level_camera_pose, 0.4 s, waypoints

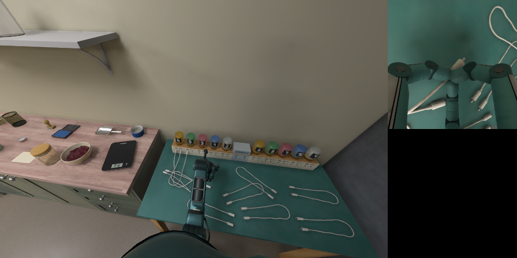R 122 751 415, 57 81 15, 60 -29 -74, 2, tips 0 -10 136, 5 3 134, -10 6 136. Base. Head -23 43. Camera 801, 0 68 73, 100 0 0
R531688354557581515560471426002t500500500i500500500m500500500 B500500500 E500500

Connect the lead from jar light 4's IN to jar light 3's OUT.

R529685358555579525571471435000t500511493i490494493m513492490
